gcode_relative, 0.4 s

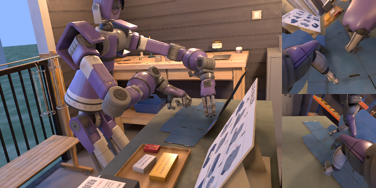R 413 19 26, 10 2 -100, 97 23 10, 29, tips 16 17 107, 16 78 108, 6 44 74, -10 40 66. L 548 18 33, 11 2 -99, -16 99 0, 96, tips 15 12 123, 21 -104 125, 4 -106 125, -13 -107 122. Base. Camera 763 -1093 468, -43 86 -28, 90 41 -11

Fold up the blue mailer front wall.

T1 G91 G1 X-6.7 Y-3.2 Z-21.9 A0.4 B-0.3 C-3.4 S28.8
T2 G91 G1 X-8.8 Y-12.1 Z-22.0 A-0.1 B0.2 C-3.6 S96.0
